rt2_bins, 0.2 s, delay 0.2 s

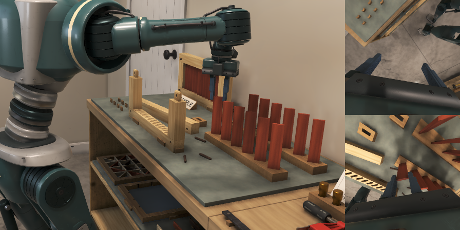R 509 -247 165, 0 0 -100, 37 -93 0, 31. L 330 362 272, 0 0 -100, -96 -27 0, 110. Base. Camera -611 -1037 484, 72 64 -27, 67 -74 4

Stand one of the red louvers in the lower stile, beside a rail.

0 121 134 153 127 128 128 255 128 128 128 128 128 128 0 128 128 128
